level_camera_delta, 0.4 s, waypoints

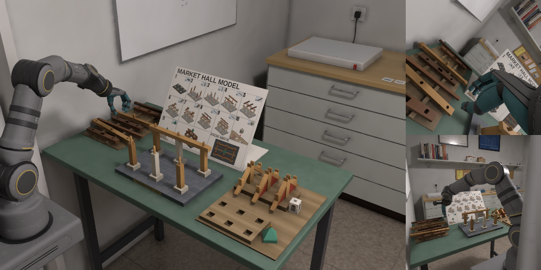R -316 650 1395, 6 99 8, 69 -10 72, 27, tips 13 19 105, 18 59 106, 4 59 106. Base. Camera 803, 0 48 88, 100 0 0

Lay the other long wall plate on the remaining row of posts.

R444599579500502499499t500501500i500499500m500499500 B500500500
